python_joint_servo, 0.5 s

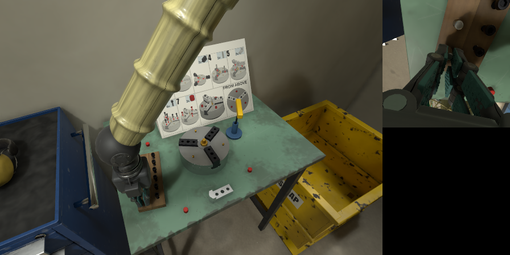R joints 127 4 39 115 -62 -37 -82, 598 57 50, 1 0 -100, -33 -94 -1, 9. Torso joints 653. Camera 297 52 582, 61 -34 -71, -52 -85 -4
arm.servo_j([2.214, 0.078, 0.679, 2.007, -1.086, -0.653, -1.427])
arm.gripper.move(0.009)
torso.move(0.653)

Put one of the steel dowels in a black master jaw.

arm.servo_j([2.239, 0.099, 0.697, 2.014, -1.062, -0.681, -1.447])
arm.gripper.move(0.000)
